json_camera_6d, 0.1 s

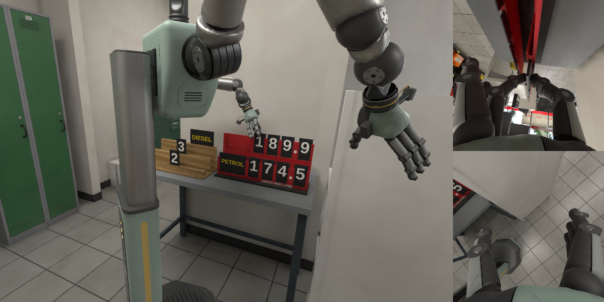R 371 8 554, 43 70 58, 49 35 -79, 126, tips 0 -75 145, 23 74 147, 0 74 147, -23 74 147. L 188 -97 1340, 41 91 -7, 45 -14 88, 2, tips 0 11 144, 23 -86 142, 0 -8 146, -23 -78 146. Base. Camera 529, 4 -96 -28
{"right": {"position": [0.371, 0.008, 0.554], "rotation": [0.756, -0.625, 0.192, 0.495, 0.354, -0.794], "gripper": 0.126, "thumb": [0.000, -0.075, 0.145], "index": [0.023, 0.074, 0.147], "middle": [0.000, 0.074, 0.147], "ring": [-0.023, 0.074, 0.147]}, "left": {"position": [0.188, -0.097, 1.340], "rotation": [-0.793, 0.394, 0.465, 0.450, -0.138, 0.883], "gripper": 0.002, "thumb": [0.000, 0.011, 0.144], "index": [0.023, -0.086, 0.142], "middle": [0.000, -0.008, 0.146], "ring": [-0.023, -0.078, 0.146]}, "base": [0.000, 0.000, 0.000]}

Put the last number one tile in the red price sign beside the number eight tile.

{"right": {"position": [0.371, 0.008, 0.554], "rotation": [0.757, -0.625, 0.192, 0.495, 0.355, -0.793], "gripper": 0.126, "thumb": [0.000, -0.075, 0.145], "index": [0.023, 0.074, 0.147], "middle": [0.000, 0.074, 0.147], "ring": [-0.023, 0.074, 0.147]}, "left": {"position": [0.188, -0.097, 1.339], "rotation": [-0.793, 0.393, 0.465, 0.450, -0.138, 0.883], "gripper": 0.014, "thumb": [0.000, 0.019, 0.144], "index": [0.023, -0.091, 0.138], "middle": [0.000, -0.016, 0.145], "ring": [-0.023, -0.086, 0.142]}, "base": [0.000, 0.000, 0.000]}
